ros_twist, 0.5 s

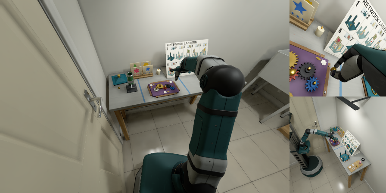R 707 15 90, 1 0 -100, 100 0 1, 3, tips 15 34 124, 16 59 124, 7 45 62. Base. Head 8 49. Camera 17 183 622, 65 9 -75, 13 -99 0

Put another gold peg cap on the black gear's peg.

twist: {linear: {x: -0.037, y: 0.086, z: -0.020}, angular: {x: 0.00, y: 0.01, z: 0.14}}
gripper: {position: 0.000}
thumb: {thumb_x: 0.000, thumb_y: 0.000, thumb_z: 0.000}
index: {index_x: 0.000, index_y: 0.000, index_z: 0.000}
middle: {middle_x: 0.000, middle_y: 0.000, middle_z: 0.000}
cmd_vel: {linear: {x: 0.000, y: 0.000}, angular: {z: 0.000}}
head: {pan: 0.00, tilt: 0.00}
